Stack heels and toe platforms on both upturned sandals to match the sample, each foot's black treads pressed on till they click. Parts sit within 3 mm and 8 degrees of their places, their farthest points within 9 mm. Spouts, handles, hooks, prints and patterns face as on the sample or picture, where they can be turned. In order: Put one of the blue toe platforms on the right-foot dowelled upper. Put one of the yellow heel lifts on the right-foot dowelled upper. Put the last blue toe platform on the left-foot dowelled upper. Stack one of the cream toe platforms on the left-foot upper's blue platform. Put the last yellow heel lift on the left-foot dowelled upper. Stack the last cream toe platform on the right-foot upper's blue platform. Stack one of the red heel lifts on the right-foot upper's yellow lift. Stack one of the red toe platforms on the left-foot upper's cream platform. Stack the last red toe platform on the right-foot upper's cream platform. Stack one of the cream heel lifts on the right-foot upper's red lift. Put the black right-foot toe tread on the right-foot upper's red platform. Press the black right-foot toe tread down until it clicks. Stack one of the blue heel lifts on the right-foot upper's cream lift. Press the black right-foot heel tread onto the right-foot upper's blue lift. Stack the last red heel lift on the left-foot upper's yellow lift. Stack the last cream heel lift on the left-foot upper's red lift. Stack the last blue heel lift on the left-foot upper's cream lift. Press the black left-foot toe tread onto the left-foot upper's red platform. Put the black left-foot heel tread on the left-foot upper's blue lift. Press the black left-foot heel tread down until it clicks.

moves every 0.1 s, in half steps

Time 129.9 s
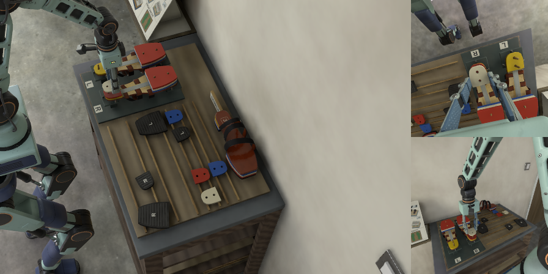C558 R441869528501600500462500593048e389739491

R502512500
R500512500
R500510500
R500508502
R500510502
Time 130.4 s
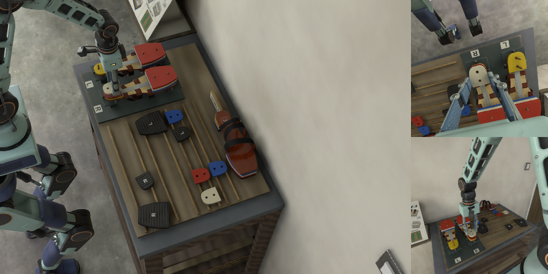C558 R442872528501600500462500593048e390740493

R500514500
R500518498
R502516500
R500510500
R500504500
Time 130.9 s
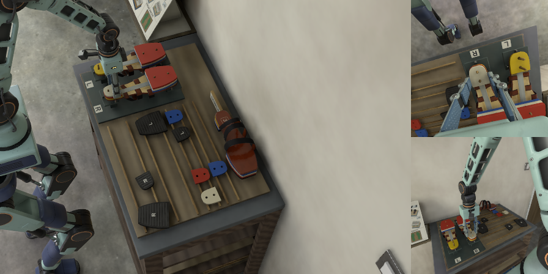C558 R442876528500600500462500593048e392741495

hold
hold
R500500500500500500513
hold
hold
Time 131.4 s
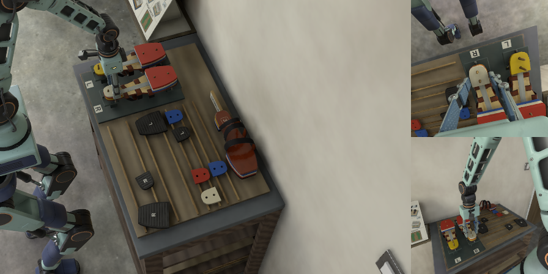C558 R442876528501600500462500593059e392741495

hold
hold
hold
R502482498500498500540
R506462487500496500540
R518454452502484500540
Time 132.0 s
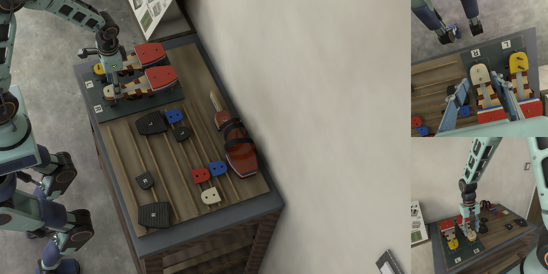C558 R442872527501600500461500592068e390740492

R531462418500472500538
R541486394500464500500
R543510385500462500500
R545524383498460500500
R545530381498460500500
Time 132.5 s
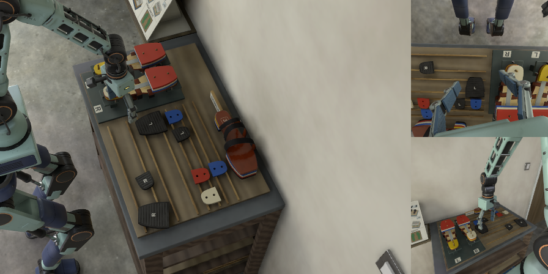C558 R453870499501600501433500574106e392738482

R543530383498460500500
R543528385498460498500
R543528385500460498500
R545530383500460500500e556522468
R545530383498460498500
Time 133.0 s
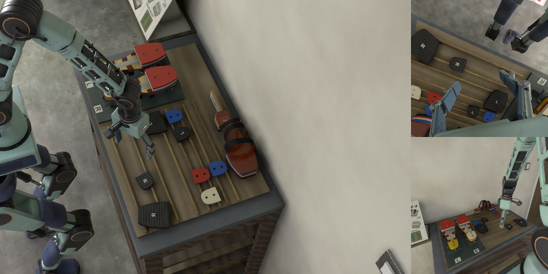C558 R465878466500600501410500544106e407743474

R545530383498460498500
R543528385498460498500
R545528383498460498500
R544528387500462498500
R539526394500464498500
